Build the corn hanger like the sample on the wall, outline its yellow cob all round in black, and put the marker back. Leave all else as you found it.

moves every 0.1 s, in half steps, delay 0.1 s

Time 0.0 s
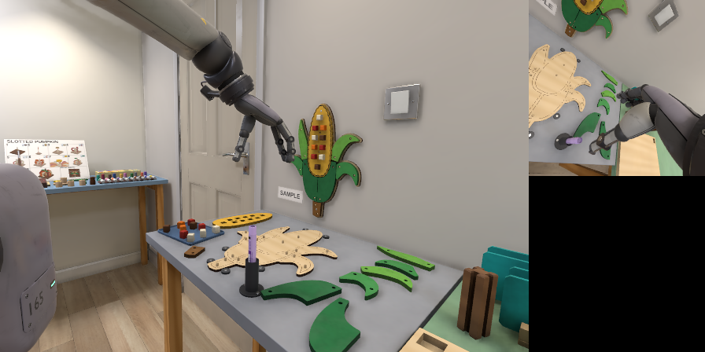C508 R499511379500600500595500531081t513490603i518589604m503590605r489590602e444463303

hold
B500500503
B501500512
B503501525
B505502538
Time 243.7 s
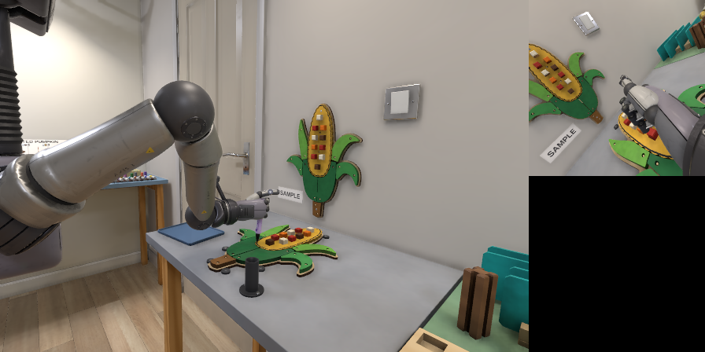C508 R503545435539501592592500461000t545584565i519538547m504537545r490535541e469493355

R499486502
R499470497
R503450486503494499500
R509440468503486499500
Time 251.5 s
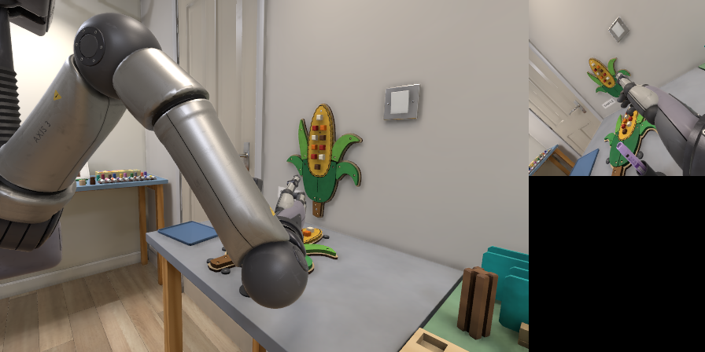C508 R502529367449493585586493551000t554580567i520568588m504571593r489566589e459480331

R499496502
hold
R497498501
hold
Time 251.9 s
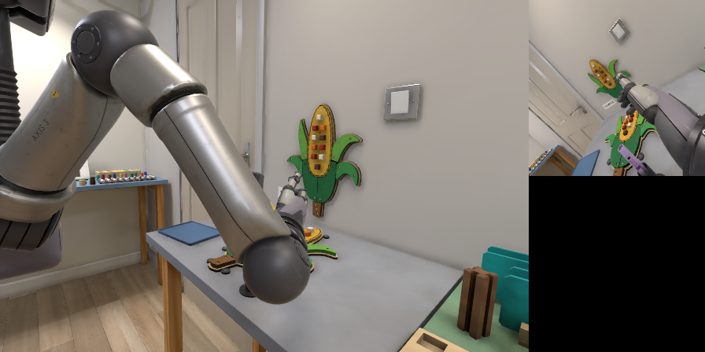C508 R502528366448492585586493551000t554580567i520568588m504571593r489566589e458480331

hold
hold
hold
hold
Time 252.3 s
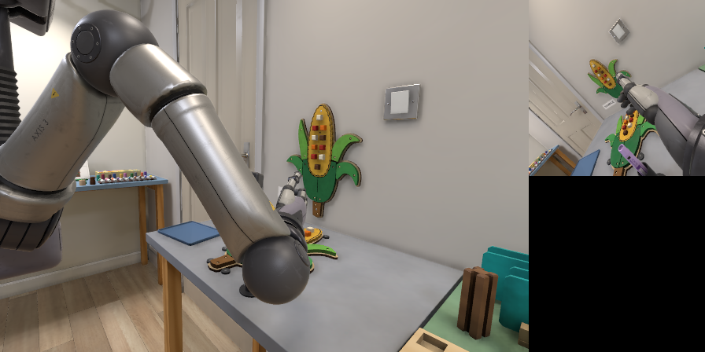C508 R502528366449492585586493551000t554580567i520568588m504571593r489566589e458480331

done
